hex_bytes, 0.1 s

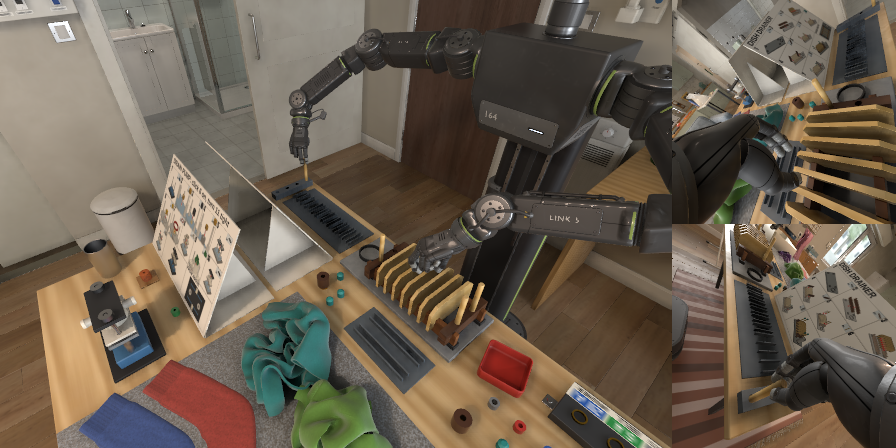R -127 631 1107, 1 100 0, -9 0 -100, 5, tips 12 29 105, 21 46 106, 5 47 106, -8 34 55, -18 33 49. L 193 575 525, 0 100 -1, 99 0 -11, 28, tips 13 -19 105, 20 -59 106, 6 -60 105, -9 -34 55, -18 -32 50. Base. Camera 734, -1 65 76, 100 2 0

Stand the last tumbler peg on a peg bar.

823831784800800800FFF8008008007FF7F27F98008008008008008008008008008017FC801800800800A6E800800800800800800800800800800800800800800800800800800
